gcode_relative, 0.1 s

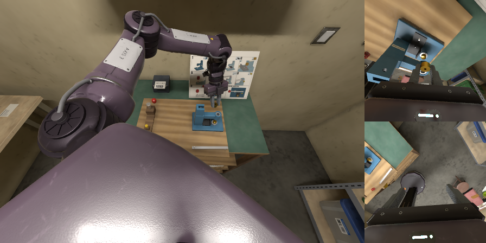R 417 -300 423, 0 0 -100, 0 -100 0, 110. L 547 173 160, -16 -33 -93, 88 -47 2, 25. Base. Head 40 59. Camera 109 41 687, 39 33 -86, 64 -77 0

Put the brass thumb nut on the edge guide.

T1 G91 G1 X-0.4 Y0.6 Z0.2
T2 G91 G1 X-3.5 Y16.0 Z-18.1 A-1.0 B0.8 C5.3 S20.4
